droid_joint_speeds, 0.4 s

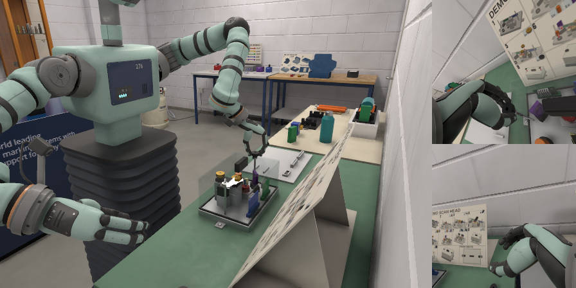R joints 14 69 -2 84 131 -58 28, 510 -419 211, 14 81 -57, 99 -17 0, 35, tips 13 15 104, 20 63 105, 6 63 105. L joints 111 33 -117 103 -133 84 -69, 490 99 135, 0 0 -100, -79 -61 0, 19, tips 14 -24 104, 21 -55 106, 5 -56 105. Torso joints 315. Base. Camera 803 -643 469, -49 80 -36, 85 52 -2

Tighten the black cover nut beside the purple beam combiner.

[0.00, 0.00, 0.00, 0.00, 0.00, 0.00, 0.00, 0.56, 0.000, 0.000, 0.000, 0.000, 0.000, 0.000, 0.000, 0.000, 0.000, -0.04, 0.55, -0.16, 0.38, -0.57, -1.34, -0.81, 0.96, 0.000, 0.000, 0.000, 0.000, 0.000, 0.000, 0.000, 0.000, 0.000, 0.000, 0.000, 0.000, 0.000]
